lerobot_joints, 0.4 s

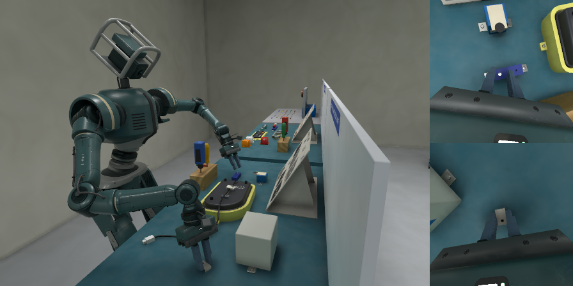R joints 32 38 -29 85 -144 87 45, 532 -355 15, 24 -12 -96, -45 -89 0, 21. L joints 57 81 -85 118 -121 40 24, 426 324 59, 46 -20 -87, -41 -91 0, 25. Torso joints 416. Base. Camera 804 -916 524, -36 90 -25, 93 36 -4
{"right_j1.pos": 31.6, "right_j2.pos": 38.4, "right_j3.pos": -29.0, "right_j4.pos": 84.6, "right_j5.pos": -144.4, "right_j6.pos": 87.1, "right_j7.pos": 45.4, "right_grip.pos": 19, "left_j1.pos": 56.6, "left_j2.pos": 80.8, "left_j3.pos": -84.5, "left_j4.pos": 118.1, "left_j5.pos": -120.9, "left_j6.pos": 40.3, "left_j7.pos": 23.7, "left_grip.pos": 23, "t1.pos": 416.5, "forward.pos": 0.0, "left.pos": 0.0, "turn_left.pos": 0.0}

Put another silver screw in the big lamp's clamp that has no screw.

{"right_j1.pos": 33.4, "right_j2.pos": 39.6, "right_j3.pos": -28.8, "right_j4.pos": 87.5, "right_j5.pos": -142.4, "right_j6.pos": 90.5, "right_j7.pos": 44.4, "right_grip.pos": 16, "left_j1.pos": 56.6, "left_j2.pos": 80.8, "left_j3.pos": -84.5, "left_j4.pos": 118.1, "left_j5.pos": -121.0, "left_j6.pos": 40.3, "left_j7.pos": 23.7, "left_grip.pos": 23, "t1.pos": 416.5, "forward.pos": 0.0, "left.pos": -0.1, "turn_left.pos": 0.0}
